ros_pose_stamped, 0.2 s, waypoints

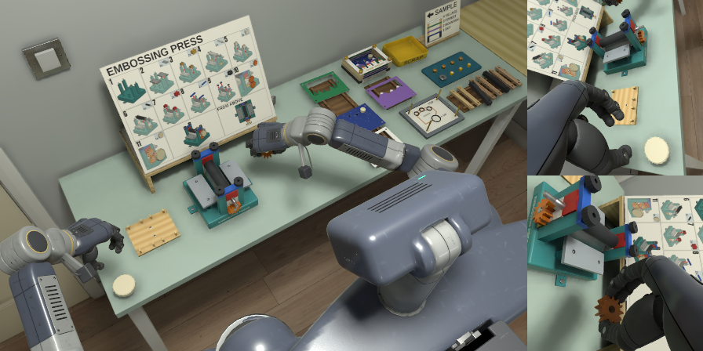R 595 -118 141, 40 -21 -89, 52 86 3, 29, tips 15 24 124, 24 67 125, 5 70 125, -10 42 56, -22 42 51. L 482 357 202, 0 0 -100, -50 87 0, 33, tips 15 -23 124, 24 -71 126, 6 -71 126, -10 -40 66, -22 -39 59. Base. Camera -83 301 1124, 50 -30 -81, -52 -86 0
right_pose: {position: {x: 0.5952, y: -0.1180, z: 0.1414}, orientation: {x: 0.264, y: 0.936, z: -0.047, w: 0.228}}
right_gripper: {position: 0.0292}
right_thumb: {thumb_x: 0.0153, thumb_y: 0.0241, thumb_z: 0.1239}
right_index: {index_x: 0.0244, index_y: 0.0669, index_z: 0.1251}
right_middle: {middle_x: 0.0052, middle_y: 0.0697, middle_z: 0.1252}
right_ring: {ring_x: -0.0104, ring_y: 0.0422, ring_z: 0.0559}
right_little: {little_x: -0.0220, little_y: 0.0416, little_z: 0.0511}
left_pose: {position: {x: 0.4821, y: 0.3570, z: 0.2019}, orientation: {x: 0.258, y: -0.966, z: 0.001, w: 0.001}}
left_gripper: {position: 0.0329}
left_thumb: {thumb_x: 0.0151, thumb_y: -0.0231, thumb_z: 0.1240}
left_index: {index_x: 0.0241, index_y: -0.0709, index_z: 0.1255}
left_middle: {middle_x: 0.0059, middle_y: -0.0712, middle_z: 0.1257}
left_ring: {ring_x: -0.0098, ring_y: -0.0400, ring_z: 0.0659}
left_little: {little_x: -0.0215, little_y: -0.0395, little_z: 0.0593}
base: {forward: 0.0000, left: 0.0000, turn_left: 0.000}

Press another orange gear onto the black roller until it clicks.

right_pose: {position: {x: 0.5371, y: -0.0595, z: 0.1814}, orientation: {x: 0.138, y: 0.888, z: -0.060, w: 0.435}}
right_gripper: {position: 0.0143}
right_thumb: {thumb_x: 0.0159, thumb_y: 0.0431, thumb_z: 0.1189}
right_index: {index_x: 0.0229, index_y: 0.0585, index_z: 0.1230}
right_middle: {middle_x: 0.0054, middle_y: 0.0581, middle_z: 0.1212}
right_ring: {ring_x: -0.0097, ring_y: 0.0416, ring_z: 0.0561}
right_little: {little_x: -0.0215, little_y: 0.0416, little_z: 0.0510}
left_pose: {position: {x: 0.4831, y: 0.3574, z: 0.2015}, orientation: {x: 0.253, y: -0.968, z: 0.000, w: 0.001}}
left_gripper: {position: 0.0341}
left_thumb: {thumb_x: 0.0154, thumb_y: -0.0227, thumb_z: 0.1240}
left_index: {index_x: 0.0246, index_y: -0.0708, index_z: 0.1255}
left_middle: {middle_x: 0.0059, middle_y: -0.0711, middle_z: 0.1257}
left_ring: {ring_x: -0.0099, ring_y: -0.0399, ring_z: 0.0658}
left_little: {little_x: -0.0212, little_y: -0.0394, little_z: 0.0590}
base: {forward: 0.0003, left: 0.0008, turn_left: 0.000}
